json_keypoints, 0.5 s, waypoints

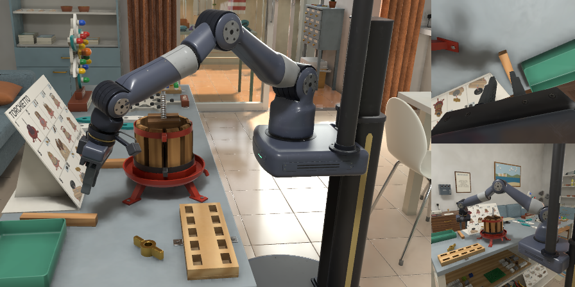R 651 341 101, 30 -6 -95, 17 99 -1, 32. Base. Camera 493 1378 587, -13 -93 -35, -99 13 2
{"arm": {"points": [615.7, 348.0, 214.9, 647.0, 315.6, 100.8, 655.9, 366.5, 100.4]}, "base": [0.0, 0.0, 0.000]}

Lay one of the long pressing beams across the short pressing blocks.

{"arm": {"points": [619.4, 357.9, 181.1, 657.6, 327.6, 68.4, 663.5, 378.9, 68.5]}, "base": [0.0, -0.1, 0.000]}
